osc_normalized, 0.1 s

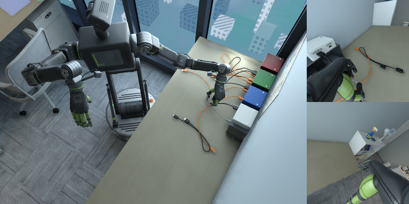R 502 -50 525, 0 0 -100, 100 0 0, 96, tips 15 -12 123, 21 106 124, 4 106 125, -13 107 122, -28 104 102. L 315 582 100, 7 -49 -87, -99 -17 1, 19, tips 16 -23 106, 17 -71 108, 6 -43 74, -10 -40 66, -22 -39 59. Base. Camera 989 278 1526, -45 -3 -89, 9 99 -8

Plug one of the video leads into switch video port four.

[0.000, 0.000, 0.000, 0.000, 0.000, 0.000, -1.00, 0.000, 0.000, 0.000, 0.000, 0.000, 0.000, 0.000, 0.000, 0.000, 0.000, 0.000, 0.000, 0.000, 0.000, 0.000, 0.039, -0.152, -0.024, -0.004, -0.005, -0.178, 0.60, 0.000, 0.000, 0.000, 0.000, 0.000, 0.000, 0.000, 0.000, 0.000, 0.000, 0.000, 0.000, 0.000, 0.000, 0.000, 0.000, 0.000, 0.000]
